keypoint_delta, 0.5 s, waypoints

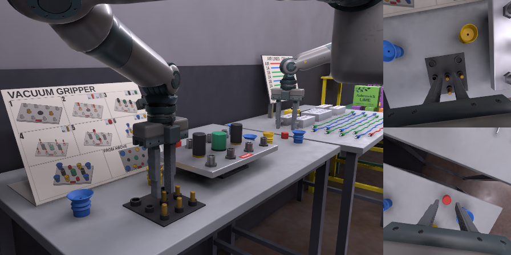R 410 286 1345, 0 100 0, 86 0 -50, 52. L -67 300 694, 0 100 0, 68 0 74, 30. Base. Camera 340, 0 21 98, 100 0 0

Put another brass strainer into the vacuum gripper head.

R500500500 L500493499479499479519499523 B500500500
